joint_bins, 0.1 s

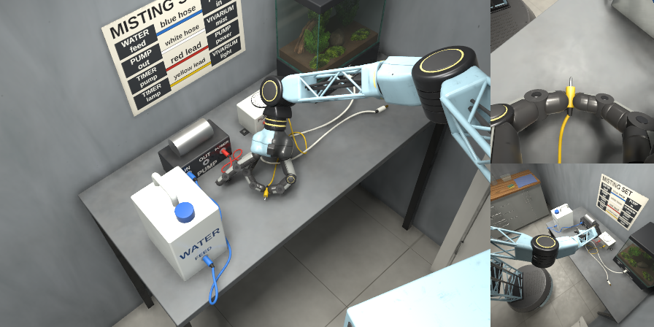R joints 26 106 66 58 -53 77 -38, 716 145 24, -50 40 -77, 54 84 8, 4, tips 0 -17 159, 30 126 155, 0 11 160, -30 121 160. Torso joints 781. Camera -18 392 1106, 61 -17 -78, -36 -93 -8

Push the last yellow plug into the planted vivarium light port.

138 119 118 141 140 113 139 0 128 128 128 128 128 128 128 128 128 128 127 129 129
